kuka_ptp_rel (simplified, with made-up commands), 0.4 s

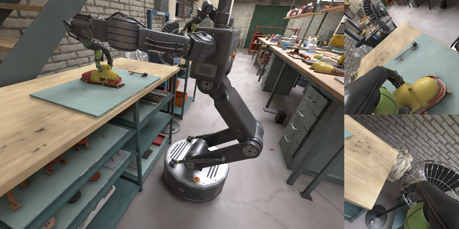R joints 126 87 -79 133 97 -98 47, 319 -324 1079, 0 0 -100, 100 -1 0, 83, tips 15 -2 125, 24 96 125, 6 97 125, -10 40 66, -22 39 60. L joints 108 64 -107 76 133 -80 -75, 482 353 946, 1 0 -100, -12 99 0, 44, tips 14 -17 124, 23 -76 125, 6 -77 125, -10 -43 56, -22 -42 51. Torso joints 330. Base. Camera -195 897 1178, 38 -77 -52, -87 -48 7

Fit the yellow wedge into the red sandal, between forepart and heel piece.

R: GRIP(83.8)
L: PTP_REL {A1 -1.23, A2 0.42, A3 0.06, A4 0.61, A5 -0.28, A6 1.10, A7 -0.53}
L: GRIP(29.4)
